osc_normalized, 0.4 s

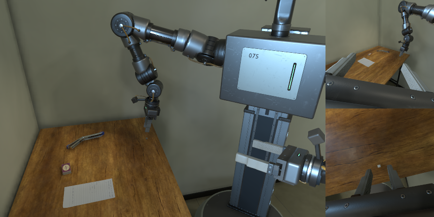R 206 -504 64, 14 -16 -98, -74 -67 0, 36. L 536 43 328, -12 -99 -7, -97 13 -20, 110. Camera 1093 123 698, -77 -46 -44, -52 86 0

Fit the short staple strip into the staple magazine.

[0.019, -0.005, -0.101, 0.012, 0.008, -0.014, 0.70, 0.000, 0.000, 0.000, 0.000, 0.000, 0.000, -1.00]
